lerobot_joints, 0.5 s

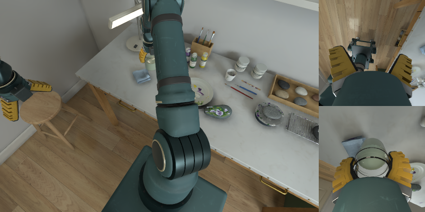R joints 39 40 -15 83 -4 43 -7, 430 -616 869, 0 1 -100, -64 -77 -1, 67. L joints -34 46 -3 86 -17 61 42, 538 -90 1046, 0 0 -100, 0 -100 0, 87. Torso joints 110. Camera 45 -59 1492, 26 -44 -86, -86 -51 0
{"right_j1.pos": 39.0, "right_j2.pos": 40.1, "right_j3.pos": -15.4, "right_j4.pos": 83.0, "right_j5.pos": -4.0, "right_j6.pos": 42.7, "right_j7.pos": -7.3, "right_grip.pos": 77, "left_j1.pos": -34.0, "left_j2.pos": 45.6, "left_j3.pos": -2.8, "left_j4.pos": 85.6, "left_j5.pos": -17.2, "left_j6.pos": 60.8, "left_j7.pos": 41.9, "left_grip.pos": 100, "t1.pos": 110.2}

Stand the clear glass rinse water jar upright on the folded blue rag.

{"right_j1.pos": 32.5, "right_j2.pos": 42.8, "right_j3.pos": -16.2, "right_j4.pos": 80.8, "right_j5.pos": -4.5, "right_j6.pos": 43.7, "right_j7.pos": -0.6, "right_grip.pos": 62, "left_j1.pos": -34.0, "left_j2.pos": 45.5, "left_j3.pos": -2.8, "left_j4.pos": 85.7, "left_j5.pos": -17.2, "left_j6.pos": 60.8, "left_j7.pos": 41.9, "left_grip.pos": 100, "t1.pos": 110.3}
